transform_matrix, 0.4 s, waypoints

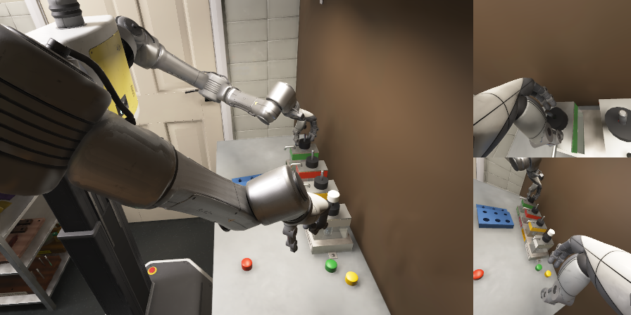R 552 -341 1100, 0 0 -100, 71 71 0, 52, tips 13 16 134, 26 85 135, 7 85 135, -11 44 71. L 682 190 1010, 0 -2 -100, -83 -55 1, 51, tips 13 -17 134, 25 -84 136, 7 -84 135, -11 -44 71. Base. Camera 431 -769 1615, -1 82 -57, 100 -3 -7
right matrix: -0.705 0.709 0.003 0.552 0.709 0.705 -0.001 -0.341 -0.003 0.001 -1.000 1.100; gripper: 0.052; thumb: 0.013 0.016 0.134; index: 0.026 0.085 0.135; middle: 0.007 0.085 0.135; ring: -0.011 0.044 0.071
left matrix: 0.553 -0.833 -0.003 0.682 -0.833 -0.553 -0.018 0.190 0.013 0.012 -1.000 1.010; gripper: 0.051; thumb: 0.013 -0.017 0.134; index: 0.025 -0.084 0.136; middle: 0.007 -0.084 0.135; ring: -0.011 -0.044 0.071
base: 0.000 0.000 0.000

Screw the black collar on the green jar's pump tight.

right matrix: -0.705 0.709 0.002 0.553 0.709 0.705 -0.001 -0.341 -0.002 0.001 -1.000 1.099
left matrix: 0.891 -0.453 0.001 0.683 -0.453 -0.891 -0.001 0.188 0.002 0.000 -1.000 1.008; gripper: 0.040; thumb: 0.014 -0.022 0.134; index: 0.025 -0.079 0.136; middle: 0.007 -0.079 0.135; ring: -0.011 -0.043 0.071
